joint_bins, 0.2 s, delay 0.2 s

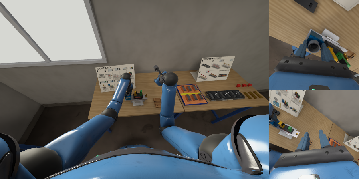R joints 0 16 131 0 -102 135, 579 -218 387, 71 -1 -71, 50 -71 50, 35. L joints -20 36 65 0 -101 -141, 608 26 166, 0 0 -100, 33 -94 0, 48. Torso joints 836. Base. Camera 105 -6 893, 60 -4 -80, -7 -100 0

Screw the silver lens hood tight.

128 128 128 128 128 128 95 128 127 139 127 120 128 130 128 128 128 128
